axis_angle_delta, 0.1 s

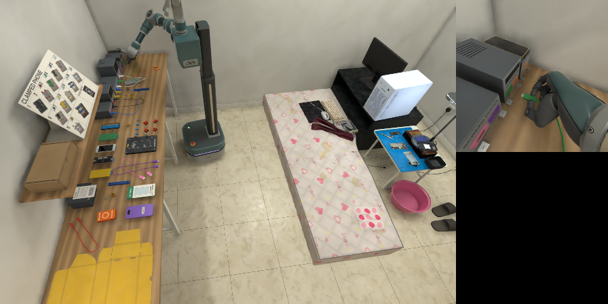R 521 -486 29, 39 -11 -91, -13 -99 6, 2, tips 19 34 106, 19 58 108, 6 45 63, -10 43 55, -22 43 50. Base. Camera 189 1653 1305, -16 -58 -80, -96 27 -1

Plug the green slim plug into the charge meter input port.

position: 1.4 -0.1 -0.2; rotation: 0.50 0.12 0.86 2.3; gripper: 0.0; thumb: 0.0 0.9 -0.5; index: 0.1 -0.8 -0.5; middle: 0.0 0.0 0.0; ring: 0.0 0.0 0.0; little: 0.0 0.0 0.0
base: 0.0 0.0 0.0
